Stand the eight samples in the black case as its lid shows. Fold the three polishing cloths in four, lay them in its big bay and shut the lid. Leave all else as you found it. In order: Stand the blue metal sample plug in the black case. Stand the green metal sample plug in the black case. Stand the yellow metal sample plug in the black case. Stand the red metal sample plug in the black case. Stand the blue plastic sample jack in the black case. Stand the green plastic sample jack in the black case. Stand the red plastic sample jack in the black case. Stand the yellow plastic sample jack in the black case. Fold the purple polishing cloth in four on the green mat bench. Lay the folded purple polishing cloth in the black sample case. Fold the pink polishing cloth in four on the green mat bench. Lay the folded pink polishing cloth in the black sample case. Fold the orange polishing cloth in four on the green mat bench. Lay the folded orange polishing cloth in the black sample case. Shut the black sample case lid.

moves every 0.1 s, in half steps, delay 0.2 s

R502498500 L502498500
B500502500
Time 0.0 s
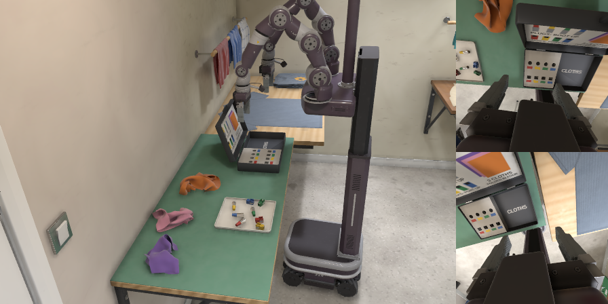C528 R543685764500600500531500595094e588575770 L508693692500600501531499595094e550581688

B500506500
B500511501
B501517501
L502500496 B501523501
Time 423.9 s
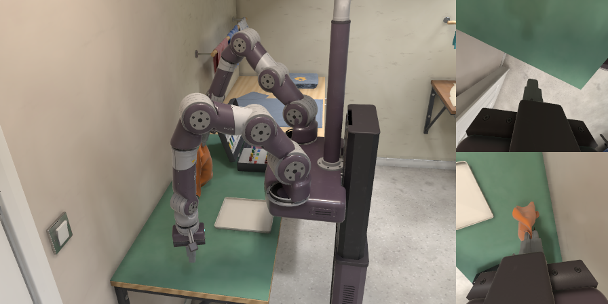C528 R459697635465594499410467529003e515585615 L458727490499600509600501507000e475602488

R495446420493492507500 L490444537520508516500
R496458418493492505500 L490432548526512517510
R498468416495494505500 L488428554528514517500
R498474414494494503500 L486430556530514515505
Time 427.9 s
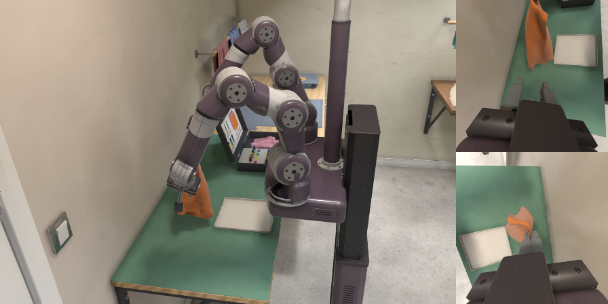C528 R456676575460590481409463519003e527574589 L452687530485572568592535483039e499588495

hold
hold
hold
hold
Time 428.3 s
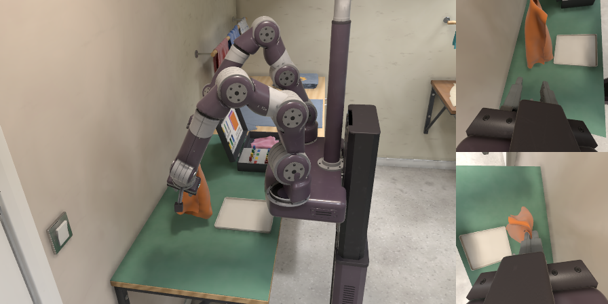C528 R456676575460590481409463519003e527574589 L452687530485572568592535483039e499588495

hold
hold
hold
hold
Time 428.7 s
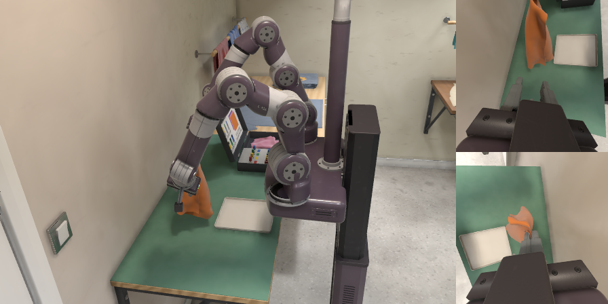C528 R456676575460590481409463519003e527574589 L452686530485572568592535483039e499588495

hold
hold
hold
hold
hold
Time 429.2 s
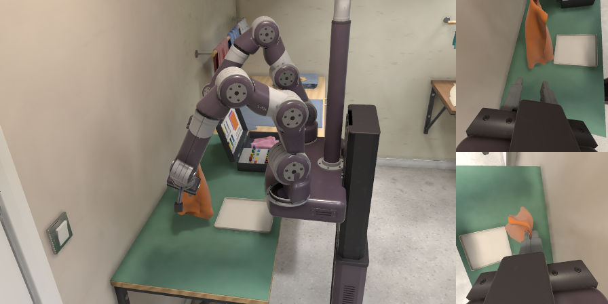C528 R456676575460590481409463519003e527574589 L452686530485572568592535483039e499588495

hold
hold
hold
L508494503498492500503
L515490506496484498504
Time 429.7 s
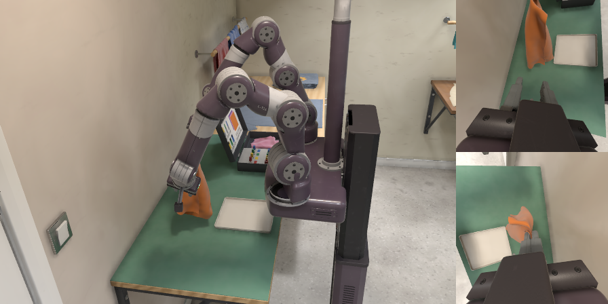C528 R456676575460590481409463519003e527574589 L452687530485572568592535483039e499588495

L522488512493478495500
L526486515493474493500
L528484515493470493500
L528484513493470493504
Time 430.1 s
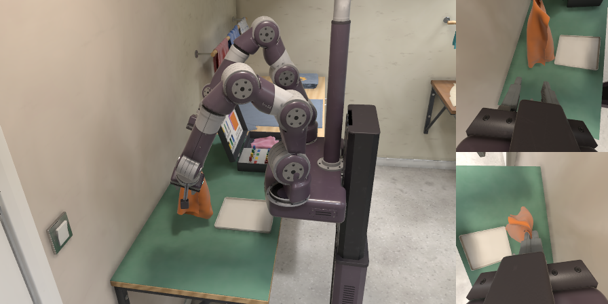C528 R456676575460590481409463519003e527574589 L455685531479574564595532494043e507584497

L528484515493470493500e546474515
Re496498500 L528484515493470493500e538470514
L528484513495470491500e538472512
Re500502500 L528486513495472491503e535476508
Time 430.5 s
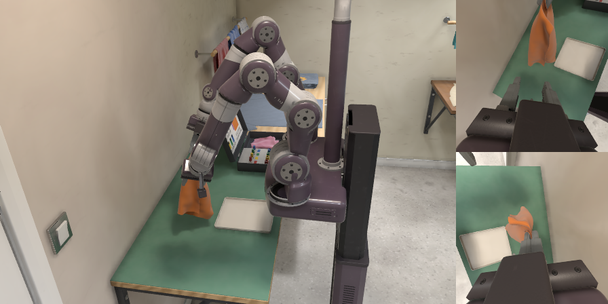C528 R456676575460590481409463519003e526574589 L460682534470579554595527514047e517578501

L523486511497478492500e531482504
L519490508498484496500e525490503
L510494503500492498500
L504498502500498498500
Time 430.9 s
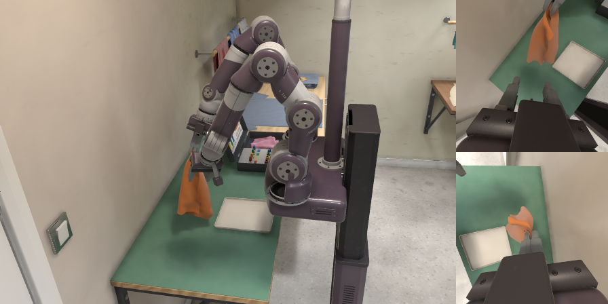C528 R456676575460590481409463519003e526574589 L465679537465582546592522531050e524575502

hold
hold
hold
hold
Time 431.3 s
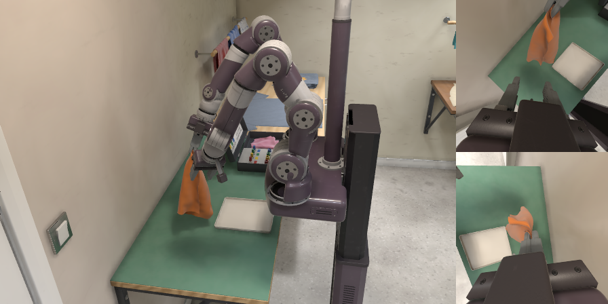C528 R456676575460590481409463519003e526574589 L466679537465583544592521533050e524574502

hold
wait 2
L502500498
L503506490496498498500
L503514477490496497500
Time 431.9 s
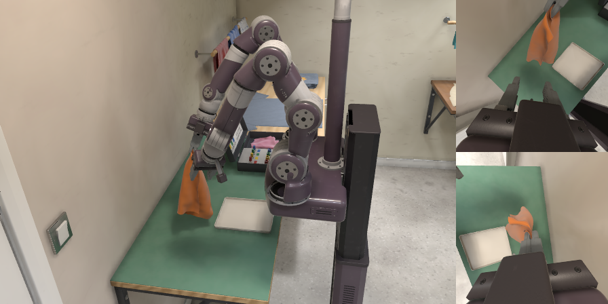C528 R456676575460590481409463519003e526574589 L466679537465582544592521533050e524574502

L504522465485496494500
L504530451481494492500e484504500
L501536437475492493500e484508500
L495536424469490494500e478508501
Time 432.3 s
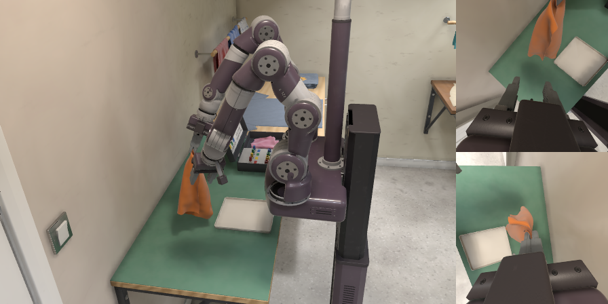C528 R456676575460590481409463519003e526574589 L466684530467588535592520534050e521575502

L492534414465488496500
L485532407464488500500
L477528404464488506500
L467522405465488512500e463516494
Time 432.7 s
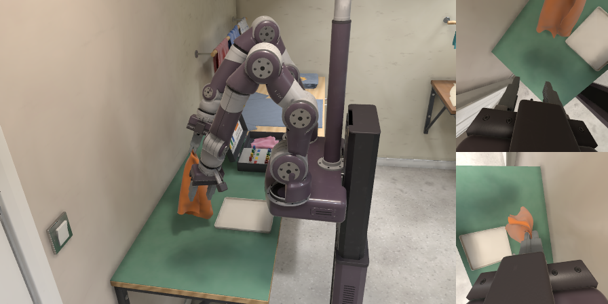C528 R456676575460590481409463519003e526574589 L465690515469594516590524535050e515576502

L457514410468490520500e459516493
L445508424475494527500e454518489
L439504445485500530500e452520486
L436502467496504533500e450522482
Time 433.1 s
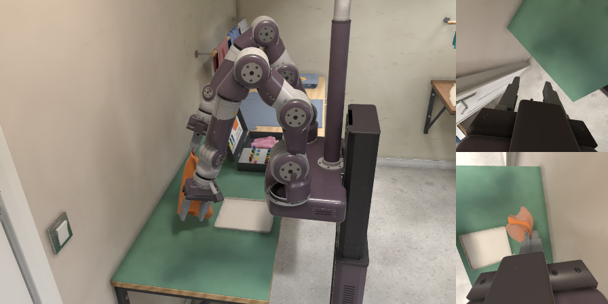C528 R456676575460590481409463519003e526574589 L457694496460591492585540534050e507579500

L437502493508508533500e451524478
L442506519520514532500e451528476
L455512542531520525500e450534472
L469518560540522517500e448538470
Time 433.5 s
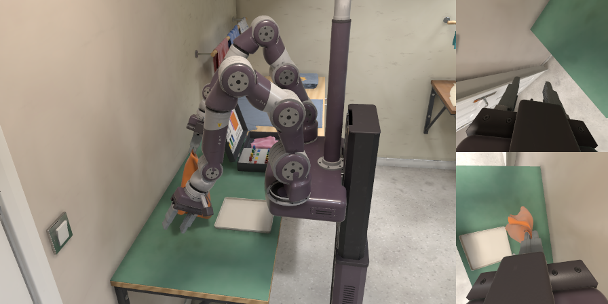C528 R456676575460590481409463519003e526574589 L443696490441580494575558531050e497584495

L488524572547524509500
L507528578552526500500
L526530580553528492500
L539528576553528486500
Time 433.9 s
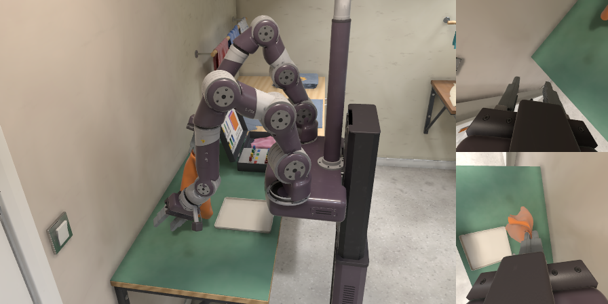C528 R456676575460590481409463519003e526574589 L437700503435571525575556536050e486593489

L551524571550528480500e466554468
L560520561548526476500e474552469
L564514551541524475500e477548473
L565508541537522473500e477542475
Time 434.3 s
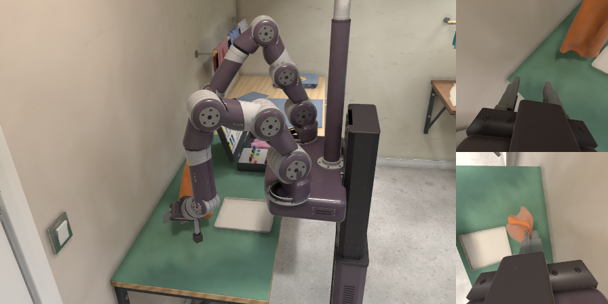C528 R456676575460590481409463519003e526574589 L444706518450562560587533537050e479603483

L560506533531520476500e479538476
L551504524524516479500e484532482
L542500517518514484500e488524487
L529498511513510488500e493516491
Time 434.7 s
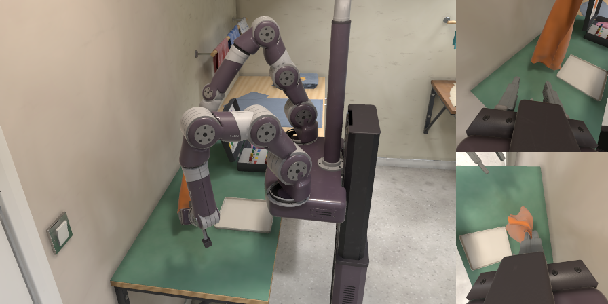C528 R456676575460590481409463519003e527574589 L457708526470552580595509530050e475611478

L517498506e495510495
L508498503502502498500e498504498
Le500502500
hold
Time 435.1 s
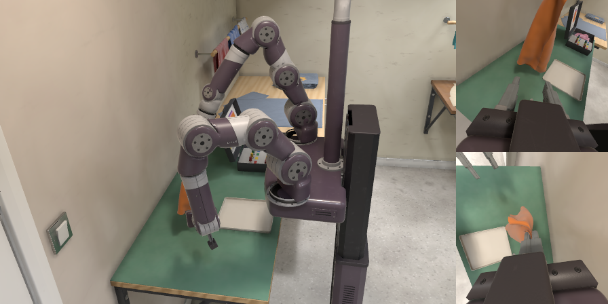C528 R456676575460590481409463519003e527574589 L461709527478547585597500525050e474613477

hold
R504496500500506500500 L499506508504500502497
R504492500500514500500 L498514516510500503495
R504490498500520502500 L497520523514500502500
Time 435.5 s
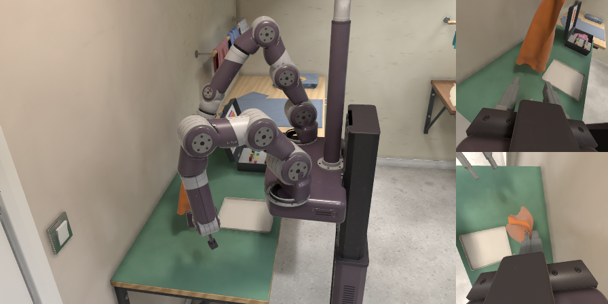C528 R456676575460590481409463519003e527574589 L461709528479547586597500524050e473614477

R506488497500524500500 L493522523517498504497
R508488497500526500500 L491524527519498504500
R507488495500526500500 L494524531519500506497
R507488495500526500500 L492524533519500506500
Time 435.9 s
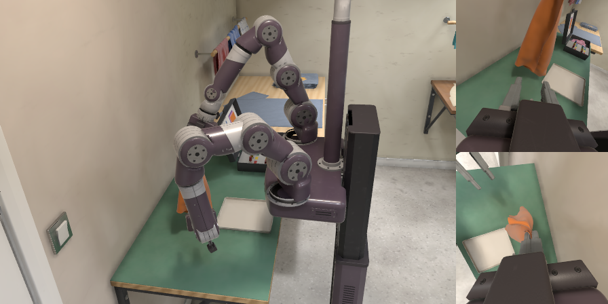C528 R457674574458590488413463533003e530573587 L459713532478537590597500524042e469626478

R508488497500526500500 L490522537519498504500
R506488497500526500500 L489520542519498504500
R508488497500526500500 L489518544517498504497
R508488497500528500500 L492516537513500505500
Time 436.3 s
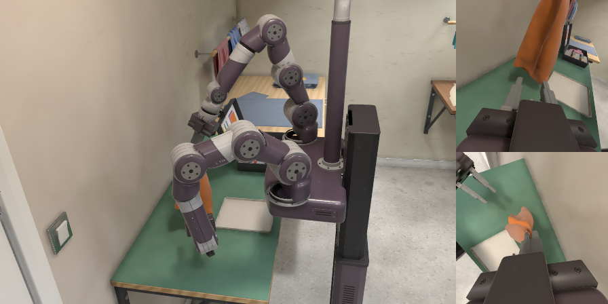C528 R458672573456590496420463548003e532572586 L457718539477524594597499524039e464639483

R508488499500528500500 L495510527510500503500
R506488497500528502500 L498504514
R508488497500526502500 L501500506502498502500
R508488497500526500500
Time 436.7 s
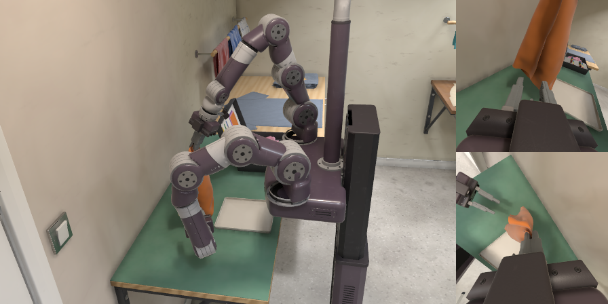C528 R459670573456590505432463563003e534572584 L455722546477514596597499523036e463646489

R508488497500526500500
R506490497500526500500
R508490497500526500500
R506490497500522500500
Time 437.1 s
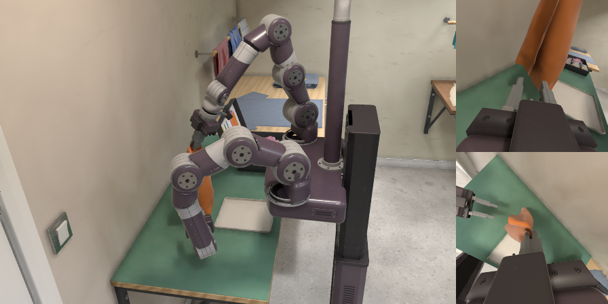C528 R460668572457589513445462574003e534572582 L455722546476514596597500524036e463646489

R506492499500516500500
hold
hold
hold
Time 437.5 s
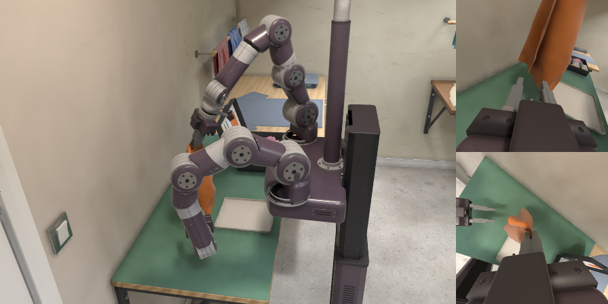C528 R460666571460589519456462582003e534572581 L455722546476514596597500524036e463646489

hold
hold
R504498502 L500498502
R504498504
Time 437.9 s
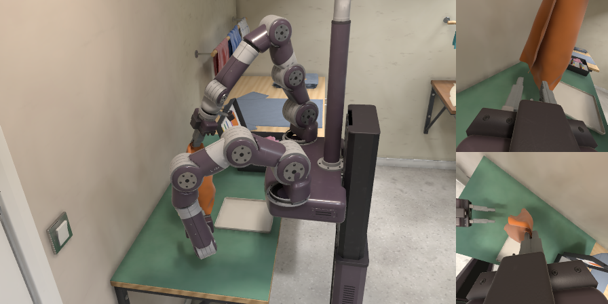C528 R460666571460589519456463582003e534572581 L455722546476514596597500524036e463646489

hold
hold
hold
hold
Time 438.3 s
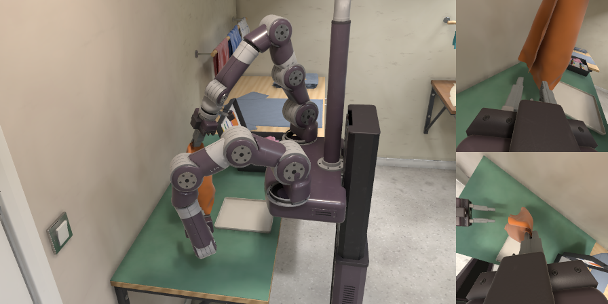C528 R461666572460589519456463582003e534572581 L455722547476514596597500524036e463646489

hold
hold
hold
hold
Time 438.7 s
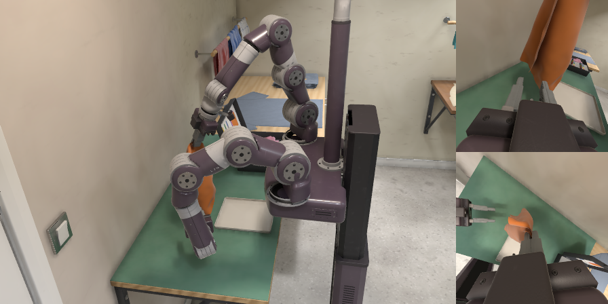C528 R461666572460589519456463582003e534572581 L455722547476514596597500524036e463646489

hold
hold
hold
hold
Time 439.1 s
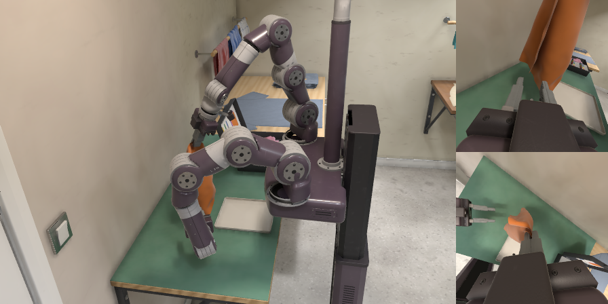C528 R461666572460589519456463582003e534572581 L455722547476514596597500524036e463646489

hold
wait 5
L495498513502500500497
L491496527506500501495
L486496538508500503500
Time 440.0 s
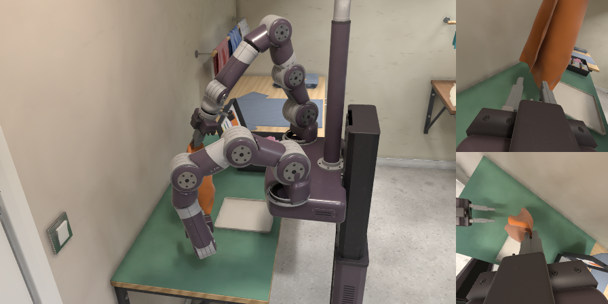C528 R461666572460589519456462582003e534572581 L454722547476513596597500524033e462646490

L487498544508500503500
L489498542
L492498537502498500497
L492500533
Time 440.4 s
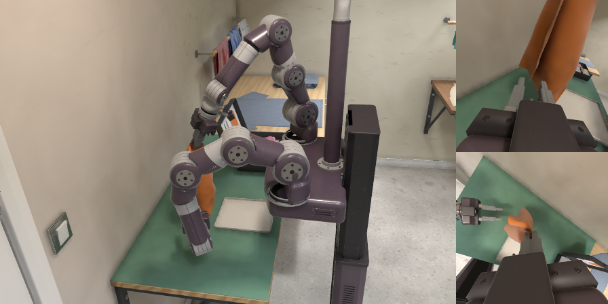C528 R460666572460589519456463582003e534572581 L451721556476508597597500524031e461649499

L494502531
L497500525
L498500518
L499498510
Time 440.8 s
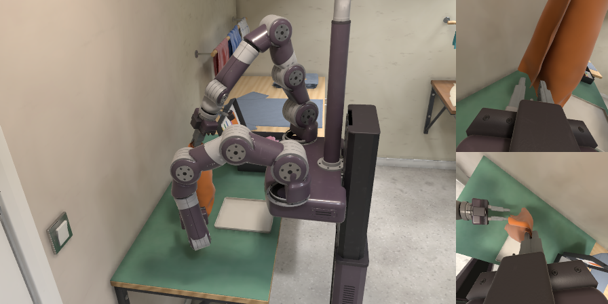C528 R461666572460589519456462582003e534572581 L449722562476507597597500524028e461649505

hold
hold
hold
hold
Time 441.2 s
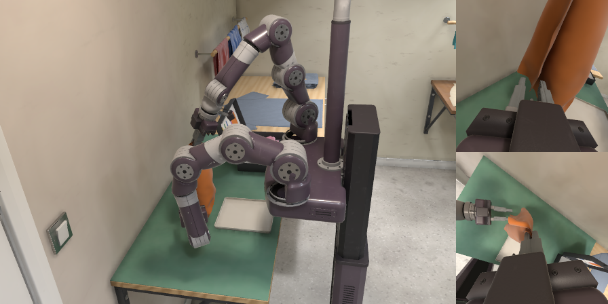C528 R461666572460589519456463582003e534572581 L449722563475507597597500525028e462649507

L502500502500500500491
L502500504500500500482
hold
hold
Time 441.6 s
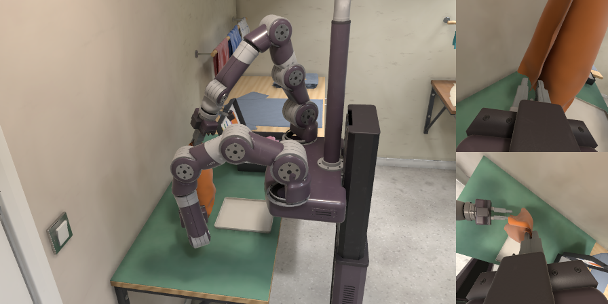C528 R461666572460589519456463582003e534572581 L449722564475507597597500525010e462650507

L502498502500500502495
L502498502500500502495
hold
L502498500
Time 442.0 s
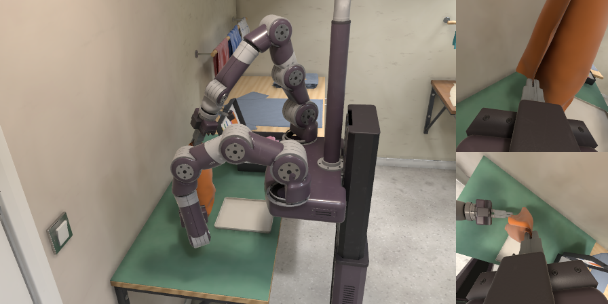C528 R461666572460589519456463582003e534572581 L449722564475507597597500525002e462650507

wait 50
R502500500 L498494496492502503500
L491490493483502508500
L486488488475502513500
R504500502 L484486484472502515500
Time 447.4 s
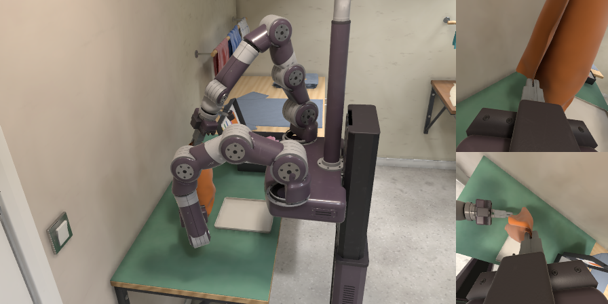C528 R460666572460589519456463582003e534572581 L448721563476510597597502524002e462646506

R504502502 L482482482468500516500
R502502502 L480482482466498516500
R502502502500500498500 L480480482466498516500
R502504502 L480478480468500516500
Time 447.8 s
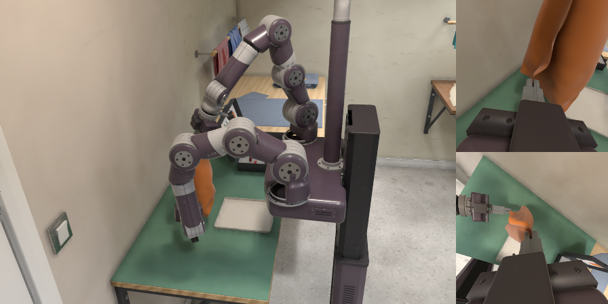C528 R461667572460589519456462581003e534572581 L444718559474528592596518522002e463632505

R502504502498498498500 L479474476468498516500
R502506502 L479470472466498516500
R504506502 L481468472465496514500
R504508502500498500500 L481466472467496514500
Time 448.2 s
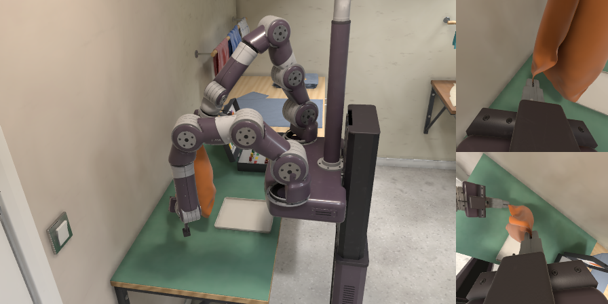C528 R460668572461590518455464582003e533573581 L440714554468546583593533517002e468618505

R502510502500498498500 L480464470467496514500
R502512504500498496500 L480460470465494514500
R502514504500498496500 L482456468465494512500
R502518504498496496500 L484452468465492512500
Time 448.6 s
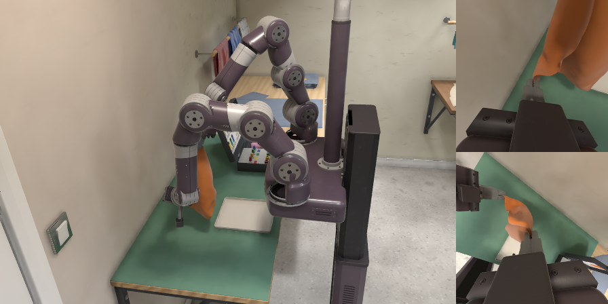C528 R460670572462591518453464581003e531573581 L435707548461560569589545511002e476603506

R500520504498496496500 L486448467465492510500
R502524504498496496500 L490446469465492508500
R502528504497494494500 L494442468464490506500
R503534506499494492500 L498440468464490506500
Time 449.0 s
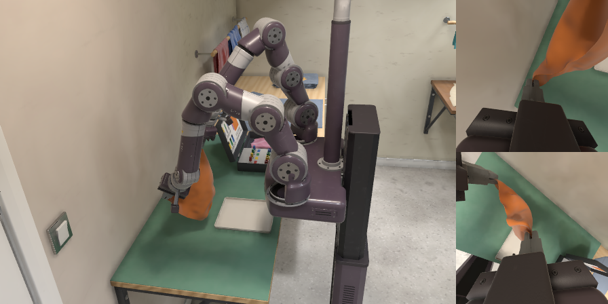C528 R460674573464592516450467580003e528574580 L432697541453572551584553503002e488590507

R501536506499494492500 L505438471464490502500
R501540506497492492500 L509436473464488500500
R501544508497492490500 L519434476463488496500
R501548510499492490500 L530434478465488494500
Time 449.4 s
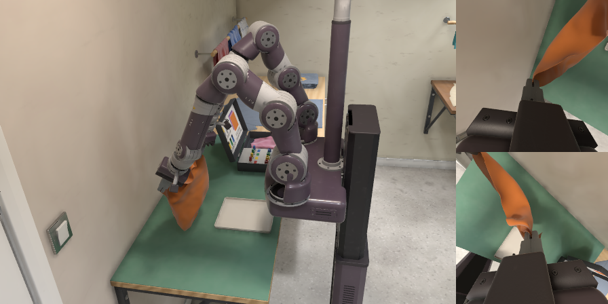C528 R460682574469594513445471578003e521577580 L432685534448581528583555495002e503580508

R501548508499490490500 L542436481467488490500
R501546508499490490500 L550442484468488486500
R501538506497492492500 L549454490474492485500
R502526504499496494500 L539468493482494488500
